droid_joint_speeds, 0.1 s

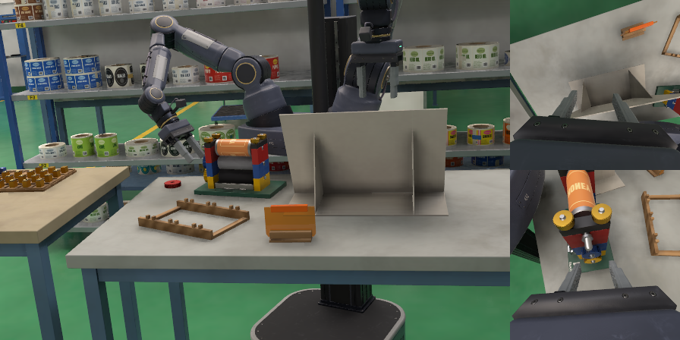R joints 76 45 53 116 -24 48 -103, 337 -258 107, -3 64 -77, 100 4 0, 52. L joints 8 12 -7 90 -19 74 -10, 427 372 324, 0 0 -100, -1 -100 0, 66. Torso joints 595. Base. Camera 1878 925 565, -82 -51 -26, -51 85 -8

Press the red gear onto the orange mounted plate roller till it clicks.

[-0.50, -0.55, -0.60, 0.36, -0.33, -0.88, 1.09, 0.40, 0.00, 0.00, 0.00, 0.00, 0.00, 0.00, 0.00, 0.40, 0.000, 0.000, 0.000, 0.00]
